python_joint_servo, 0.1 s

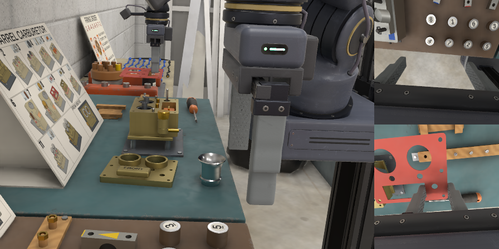R joints -13 23 -20 119 -20 39 10, 383 -247 930, 0 0 -100, -1 -100 0, 39. L joints 39 14 -23 93 -5 57 -59, 260 587 989, 0 0 -100, 0 -100 0, 110. Torso joints 542. Base. Camera 331 936 1128, -4 -95 -30, -100 3 5
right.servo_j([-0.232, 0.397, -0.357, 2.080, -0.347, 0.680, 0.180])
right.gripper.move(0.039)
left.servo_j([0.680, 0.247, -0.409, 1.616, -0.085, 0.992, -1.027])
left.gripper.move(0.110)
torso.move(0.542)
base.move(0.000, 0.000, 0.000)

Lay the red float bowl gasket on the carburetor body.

right.servo_j([-0.367, 0.342, -0.353, 2.182, -0.374, 0.686, 0.337])
right.gripper.move(0.034)
